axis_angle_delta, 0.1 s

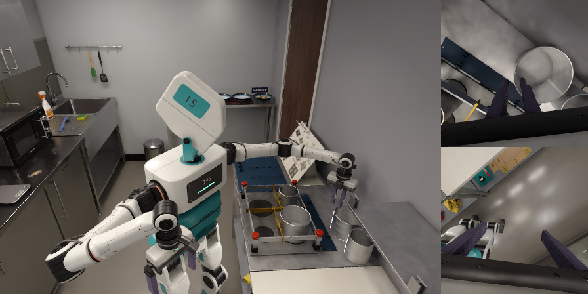R 329 -330 310, 0 0 -100, 0 -100 0, 128. L 514 561 136, 1 1 -100, 100 -2 0, 26. Base. Camera 781 -631 1046, -58 66 -47, 75 66 -1

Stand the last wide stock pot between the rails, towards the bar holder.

right position: 0.0 0.0 0.0
left position: 0.1 -0.1 -1.9; rotation: -0.71 0.70 0.03 0.5
base: 0.0 0.0 0.0
